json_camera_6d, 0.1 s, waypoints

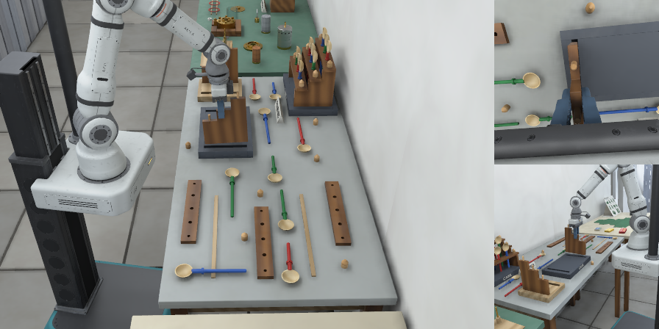R -86 -173 1805, 4 80 60, -3 -60 80, 14. Base. Camera 1969, 0 -80 -60
{"arm": {"position": [-0.086, -0.173, 1.805], "rotation": [-0.998, 0.055, -0.002, -0.035, -0.602, 0.798], "gripper": 0.014}, "base": [0.000, 0.000, 0.000]}

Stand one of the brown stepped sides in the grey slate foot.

{"arm": {"position": [-0.086, -0.173, 1.805], "rotation": [-0.998, 0.056, -0.001, -0.035, -0.602, 0.798], "gripper": 0.000}, "base": [0.000, 0.000, 0.000]}
